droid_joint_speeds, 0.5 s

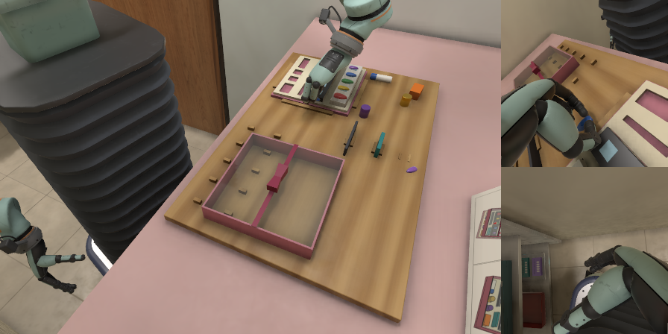R joints -28 13 -19 64 -143 1 -79, 135 -235 552, 67 57 -47, -5 -60 -80, 81, tips 13 -10 103, 18 89 104, 3 90 105. L joints 31 69 -51 89 133 -74 -52, 364 326 843, -19 2 -98, -10 99 4, 3, tips 16 -27 90, 15 -48 91, 5 -38 53. Torso joints 313. Base. Camera 661 -176 1255, -47 48 -74, 74 68 -2

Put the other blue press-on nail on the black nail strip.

[0.00, 0.00, 0.00, 0.00, 0.00, 0.00, 0.00, 0.00, 0.000, 0.000, 0.000, 0.000, 0.000, 0.000, 0.000, 0.000, 0.000, -0.05, 0.06, 0.03, -0.01, 0.04, 0.01, -0.03, 1.00, -0.002, -0.001, 0.001, 0.000, 0.000, 0.000, 0.000, 0.000, 0.000, 0.000, 0.000, 0.000, 0.000]
